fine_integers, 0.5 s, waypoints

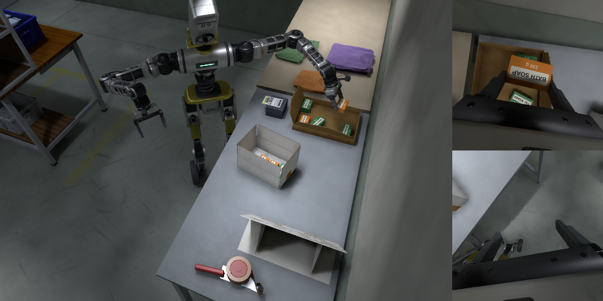R 407 -320 308, 32 11 -94, 34 -94 0, 110. L 342 683 216, 32 38 -86, 76 -65 0, 82. Base. Camera 1503 -121 1411, -63 9 -77, 19 98 -4
40668,-32045,30757,-29945,-5222,-5252,10982,34221,68273,21625,-25760,-11902,-6917,8157,0,0,0

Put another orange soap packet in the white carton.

40680,-32063,30741,-29938,-5222,-5254,10982,42485,55500,24346,-26163,-11316,-6943,7166,-14,3,-3
